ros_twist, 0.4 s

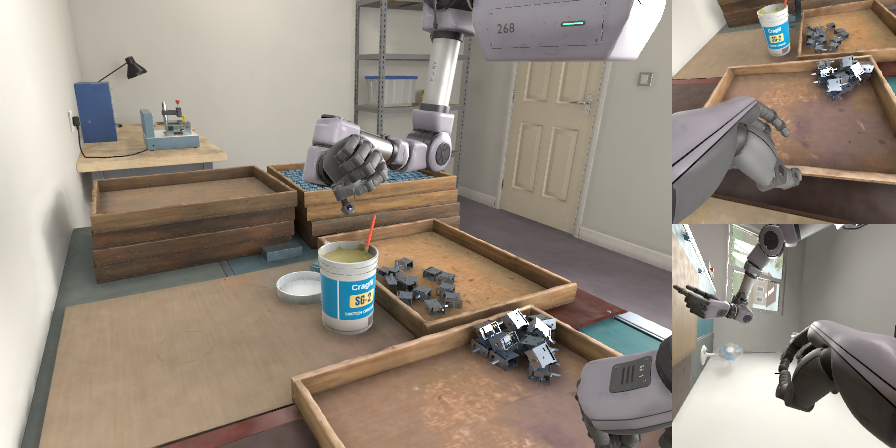R 504 -36 312, 80 57 -18, -40 73 55, 0, tips 15 41 108, 21 50 109, 5 44 65, -12 41 58, -28 39 53. L 439 334 106, -39 13 -91, -17 96 21, 31, tips 15 -15 124, 23 -78 126, 5 -43 74, -11 -40 66, -27 -37 60. Base. Camera 934 411 476, -63 -71 -33, -75 66 0

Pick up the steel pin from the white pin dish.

right_twist: {linear: {x: -0.018, y: 0.063, z: 0.028}, angular: {x: 0.09, y: -0.27, z: -0.01}}
right_gripper: {position: 0.000}
right_thumb: {thumb_x: 0.000, thumb_y: 0.000, thumb_z: 0.000}
right_index: {index_x: 0.000, index_y: 0.000, index_z: 0.000}
right_middle: {middle_x: 0.000, middle_y: 0.000, middle_z: 0.000}
right_ring: {ring_x: 0.000, ring_y: 0.000, ring_z: 0.000}
right_little: {little_x: 0.000, little_y: 0.000, little_z: 0.000}
left_twist: {linear: {x: 0.000, y: 0.000, z: 0.000}, angular: {x: 0.00, y: 0.00, z: 0.00}}
left_gripper: {position: 0.031}
left_thumb: {thumb_x: 0.000, thumb_y: 0.000, thumb_z: 0.000}
left_index: {index_x: 0.000, index_y: 0.000, index_z: 0.000}
left_middle: {middle_x: 0.000, middle_y: 0.000, middle_z: 0.000}
left_ring: {ring_x: 0.000, ring_y: 0.000, ring_z: 0.000}
left_little: {little_x: 0.000, little_y: 0.000, little_z: 0.000}
cmd_vel: {linear: {x: 0.000, y: 0.000}, angular: {z: 0.000}}
